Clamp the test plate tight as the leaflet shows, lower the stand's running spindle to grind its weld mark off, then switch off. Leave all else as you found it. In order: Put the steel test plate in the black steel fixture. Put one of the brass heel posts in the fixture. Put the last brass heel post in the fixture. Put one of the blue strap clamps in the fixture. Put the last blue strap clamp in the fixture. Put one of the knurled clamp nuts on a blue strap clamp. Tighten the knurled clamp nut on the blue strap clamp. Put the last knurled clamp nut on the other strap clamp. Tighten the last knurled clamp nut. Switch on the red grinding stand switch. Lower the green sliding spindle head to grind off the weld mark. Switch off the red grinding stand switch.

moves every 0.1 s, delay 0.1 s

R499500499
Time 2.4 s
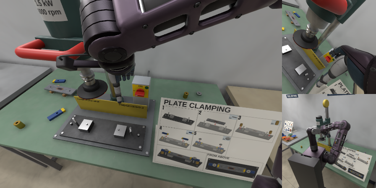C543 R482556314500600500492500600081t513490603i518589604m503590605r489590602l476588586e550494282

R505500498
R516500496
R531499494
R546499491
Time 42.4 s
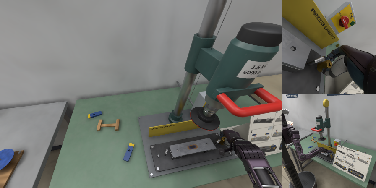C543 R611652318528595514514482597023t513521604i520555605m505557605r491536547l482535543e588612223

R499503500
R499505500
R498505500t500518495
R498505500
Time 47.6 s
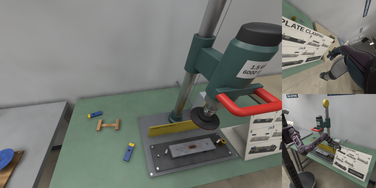C543 R661589294528595489568488573050t513508605i520570606m505571605r492534555l482533550e610576224

hold
R499500501 B499498502
B497494507
B495488515
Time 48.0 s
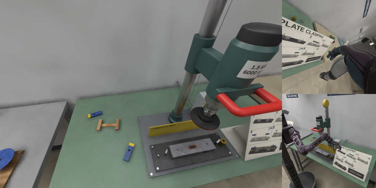C543 R661589294528595489568488573050t513508605i520570606m505571605r492534555l482533550e610576224

B493482522
B491476528
B489471534
B487466541
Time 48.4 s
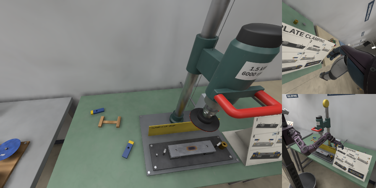C543 R661589294528595489568488573050t513508605i520570606m505571605r492534555l482533550e609576223

B485461547
B483457552
B482453557
B481449561
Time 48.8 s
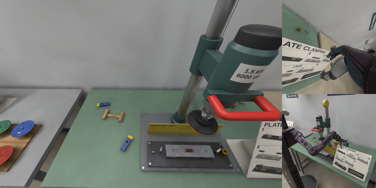C543 R661589294528595489568488573050t513508605i520570606m505571605r492534555l482533550e608576223

B481446564
B480443567
B479441570
B479441570
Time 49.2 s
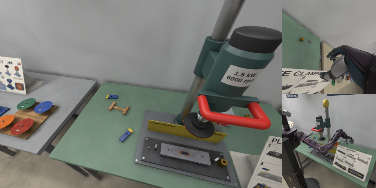C543 R661589294528595489568488573050t513508605i520570606m505571605r492534555l482533550e607576223

B478439573
B478439573
B478440572
B479440571
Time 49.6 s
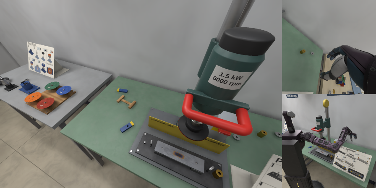C543 R661589294528595489568488573050t513508605i520570606m505571605r492534555l482533550e607576223

B480442569
B480444566
B480447563
B482450560
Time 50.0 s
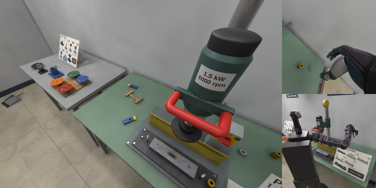C543 R661589294528595489568488573050t513508605i520570606m505571605r492534555l482533550e607576223

B483453556
B484458550
B485462545
B487467540
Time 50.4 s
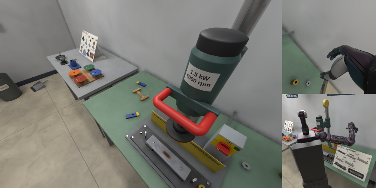C543 R660589294528595489568488573050t513508605i520570606m505571605r492534555l482533550e608576223

B489473534
B491478528
B493483520
B496488513
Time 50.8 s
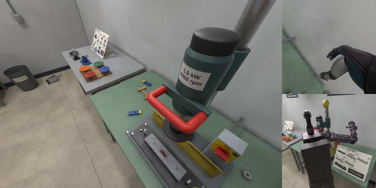C543 R660589294528595489568488573050t513508605i520570606m505571605r492534555l482533550e609576224

B498494507
hold
hold
hold
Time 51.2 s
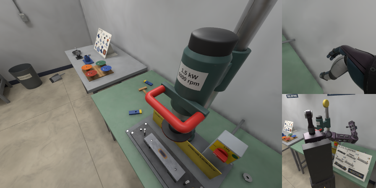C543 R660589294528595489568488573050t513508605i520570606m505571605r492534555l482533550e610576224

hold
hold
hold
hold
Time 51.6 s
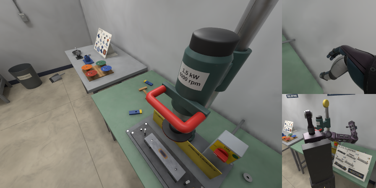C543 R661589294528595489568488573050t513508605i520570606m505571605r492534555l482533550e610576224

R503509503
R510521506500502500500
R519536508499509502500
R525547507497518505500
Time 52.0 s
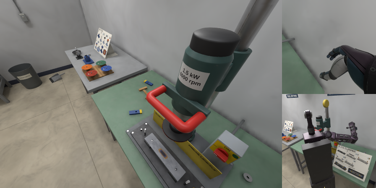C543 R664595296527595488569489571050t513508605i520570606m505571605r492534555l482533550e610576225

R526552501497524506500
R523549494498526504500e505486525
R516545485499527503500
R509541477499528502500
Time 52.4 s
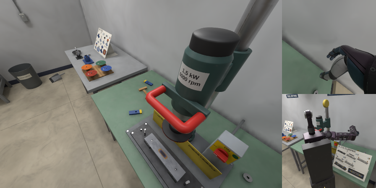C543 R674617294514596477590498544050t513508605i520570606m505571605r492534555l482533550e612572234

R500536472500528500500
R493532468499528498500
R487528466498527497500e499503497
R483524465498527496500e501498497
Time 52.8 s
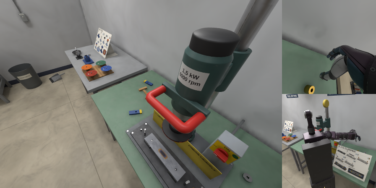C543 R673632282503596473600498505050t513508605i520570606m505571605r492534555l482533550e612572237

R481524464497527496500e501493500
R480526464497526496500e502489506
R483526470497520497500e502486513
R487524477497514498500e501492516
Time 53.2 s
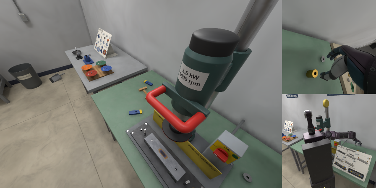C543 R666643268499595469594491468050t513508605i520570606m505571605r492534555l482533550e613570237

R492519486499508499500e500499513
R495514493e499504507
R497508497e499506502
R498504498e499506499
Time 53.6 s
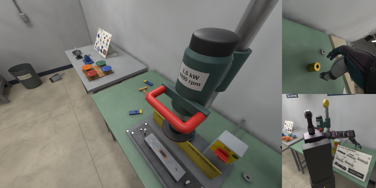C543 R663651262497595468591489459050t513508605i520570606m505571605r492534555l482533550e613569242

hold
R498499500
hold
hold
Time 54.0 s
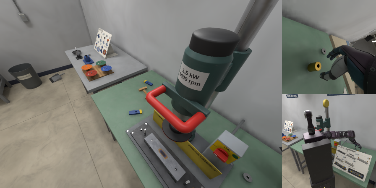C543 R663652262497595468591489459050t513508605i520570606m505571605r492534555l482533550e613570242

hold
hold
R499498499
hold
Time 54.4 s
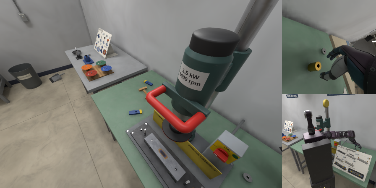C543 R663652262497595468591489459050t513508605i520570606m505571605r492534555l482533550e613570242

R498498499
hold
hold
hold
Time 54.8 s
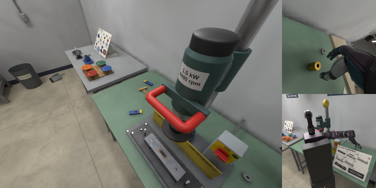C543 R663652262497595468591489459050t513508605i520570606m505571605r492534555l482533550e613569242

R500507501t500504500i500499500m500499500
R500517502t500509500i500496500m500496500r500500499l500500499
R498523503t500503500i500499500m500498500r500500501
R498522501t500508499i500495499m500495499r500500499l501500498
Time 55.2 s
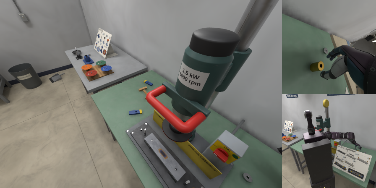C543 R664656263496595468591490459043t513513605i520568606m505569605r492534555l482533550e612575241

R498517500t500501500i500499500m500499500r500500501l501500500
R498511500t500507499i500496500m500496500r500500499
Rt500499500r500500501l500500501
Rt500504500i500497500r500501500
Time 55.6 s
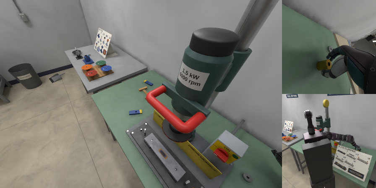C543 R663663263496595468591490459035t513518604i520565605m505565605r492534555l482533549e609584242

R499499500t500497500i500499500r500500501
Rt500503500i500495500m500496500
Rt500504500i500495500
Rt500504500i500495500m500496500
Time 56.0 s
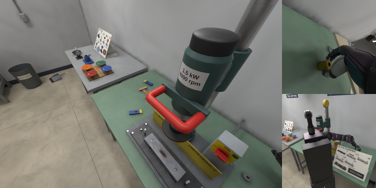C543 R663663263497595468591489459031t513518604i520561605m505562605r492534556l482533550e608584242

Rt500503500i500495500m500496500
Rt500498500i500499500m500496500
Rm500498500
Rt500507499i500496499r500500499
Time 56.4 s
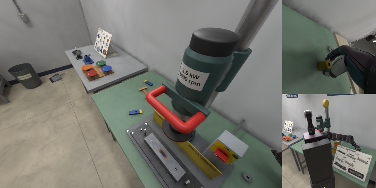C543 R663663263497595468591489459027t513519605i520558606m505558605r492534556l482533550e608584242

Rt501514497i499492498m500495498r500500497l500500498
Rt501516496i499491498m500494498l501500498
Rt501516496i499491498m500493497
Rr500500498l501500498
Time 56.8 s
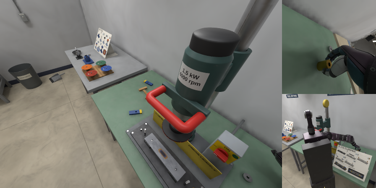C543 R663663263497595468591490459024t513521604i520557605m505558605r492534553l482533548e608584242

Rm500493498r500500498
Rr500500498l500500498
Rt502513497i499492498m500495499r500500498l500500498
Rt502512497i499493498r500500498
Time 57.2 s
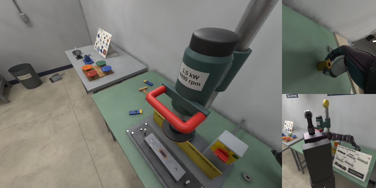C543 R663663263497595468591490459024t512521604i520557605m505557605r492533551l483533546e608584242

R499497500m500495498r500500498l500500498
R499494500r500500498l500501498
R499486500500499500500e507480501
R499475500500497500500t501514496i498492498m500494498r500501499e511463502
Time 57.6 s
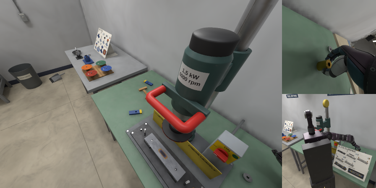C543 R663662263496595468591490459024t513521604i520557605m505557605r492533549l482533544e609583242

R499468501502494501500t501516496i498491498l500501499e513444511
R496469503503490503500t501518495i498490497m500493497e505427534
R493472504503487505500r499501499e496428551
R494469503503486505500l500501500e489440543
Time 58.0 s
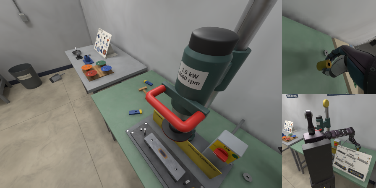C543 R663651264498596471595493470023t513521604i520557605m505557605r492534548l482534543e613561248

R493463505504483505500m500493498e486448530
R493457505504479505500e484449519
R492454506503476505500r500501499
R491455508502475503500
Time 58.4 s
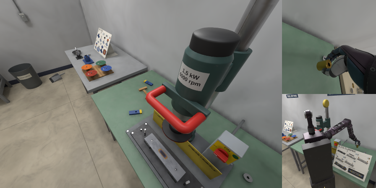C543 R661636266499597475600501497023t513521604i519557605m505557605r491535547l482535543e607537262

R490456509501475499500
R490457508500476495500
R492457507501477492500
R493457505502478489500
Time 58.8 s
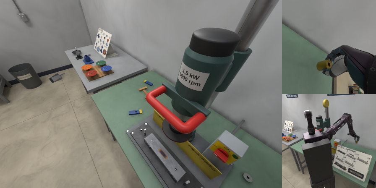C543 R658618270510597478595498533023t513521604i519557605m505557605r491536547l482535543e602519255

R495457502504479487500
R497456500505480485500
R501454496506481485500
R502455493507483486500e486493446
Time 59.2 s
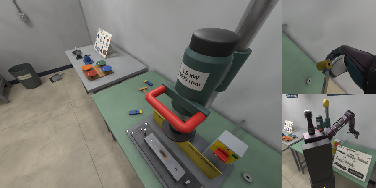C543 R657599271534593490578477558023t513521604i519557605m505557605r491536547l482535543e598509235

R503461492505489491500e486493464
R503469494
R501482498
hold
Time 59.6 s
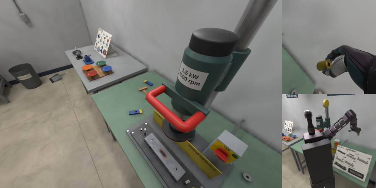C543 R659585268545589501567466566023t513521604i519557605m505557605r491536547l482535543e592505220

hold
R499499501
hold
hold
